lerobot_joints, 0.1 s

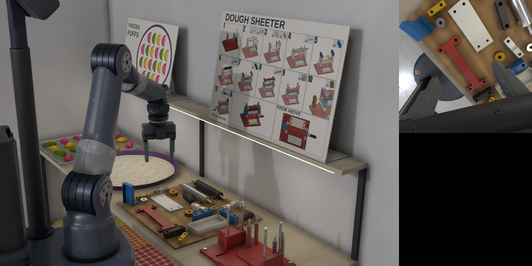R joints -45 31 82 0 67 -36, 386 320 1011, -1 -2 -100, 99 -16 -1, 77. Torso joints 514. Base. Camera -227 -1352 1669, 40 87 -31, 91 -42 0
{"j1.pos": -44.6, "j2.pos": 31.2, "j3.pos": 82.3, "j4.pos": -0.2, "j5.pos": 67.5, "j6.pos": -36.2, "grip.pos": 70, "t1.pos": 514.4, "forward.pos": 0.0, "left.pos": 0.0, "turn_left.pos": 0.0}

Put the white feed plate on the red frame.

{"j1.pos": -43.2, "j2.pos": 38.7, "j3.pos": 80.9, "j4.pos": -0.3, "j5.pos": 60.9, "j6.pos": -48.0, "grip.pos": 70, "t1.pos": 514.4, "forward.pos": 0.0, "left.pos": 0.1, "turn_left.pos": 0.0}
